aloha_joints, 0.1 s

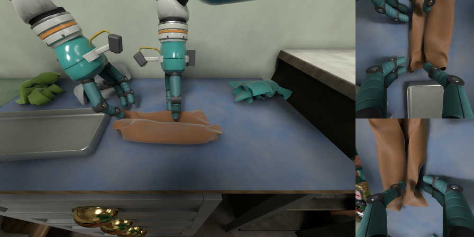R joints 81 18 -71 62 90 -94 53, 442 8 847, -30 -1 -95, 95 9 -30, 34, tips 0 -26 146, 12 25 147, -12 26 147. L joints 102 58 -117 105 113 -34 49, 436 133 862, 1 -34 -94, -100 1 -1, 34, tips 0 26 145, 12 -25 146, -12 -25 147. Torso joints 487. Base. Head 0 43. Camera 191 0 1049, 73 0 -68, 0 -100 0
[1.780, 1.005, -2.036, 1.825, 1.973, -0.600, 0.849, 0.27, 0.000, 0.026, 0.145, 0.012, -0.025, 0.146, -0.012, -0.025, 0.147, 1.408, 0.314, -1.233, 1.079, 1.578, -1.632, 0.929, 0.27, 0.000, -0.026, 0.146, 0.012, 0.025, 0.147, -0.012, 0.026, 0.147, 0.487, 0.000, 0.000, 0.000, -0.001, 0.749]

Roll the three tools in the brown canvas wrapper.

[1.785, 1.003, -2.038, 1.827, 1.971, -0.602, 0.855, 0.30, 0.000, 0.029, 0.145, 0.012, -0.028, 0.146, -0.012, -0.028, 0.147, 1.409, 0.320, -1.232, 1.091, 1.577, -1.632, 0.936, 0.29, 0.000, -0.029, 0.146, 0.012, 0.028, 0.147, -0.012, 0.028, 0.147, 0.487, 0.000, 0.000, 0.000, -0.001, 0.749]
